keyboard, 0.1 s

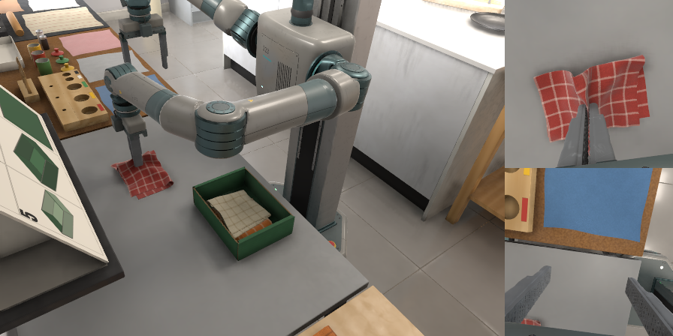R -326 586 1220, 1 100 0, 83 -1 55, 110. L -304 716 886, 0 100 0, 53 0 -85, 4. Base. Camera 1549, 3 64 77, 100 -4 0

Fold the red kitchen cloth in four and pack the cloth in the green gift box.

L> z2
